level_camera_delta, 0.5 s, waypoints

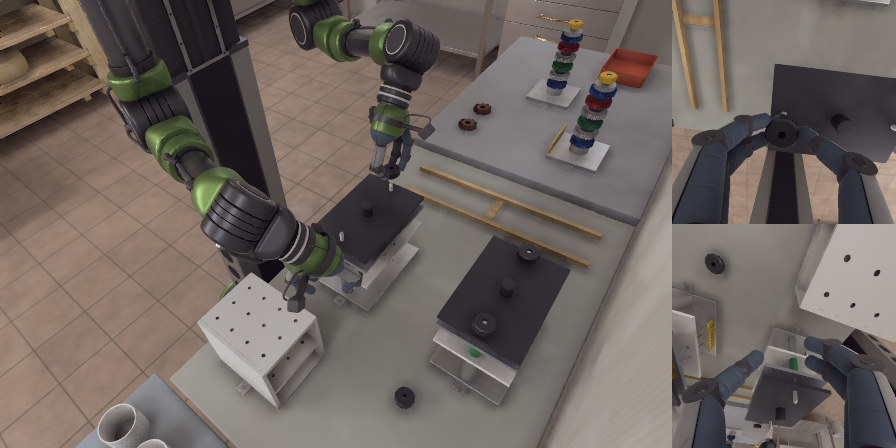R -65 584 407, 11 97 24, -97 5 24, 44, tips 0 -31 146, 12 30 147, -12 30 146. L 63 559 665, 2 100 2, -61 3 -79, 27, tips 0 22 145, 12 -22 146, -12 -22 146. Base. Camera 800, -6 73 68, 100 9 0

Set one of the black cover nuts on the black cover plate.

R500500500500500500501t500499500i500500500m500500500 L499510500500500500486t500486495i500511496m500511496 B500500500
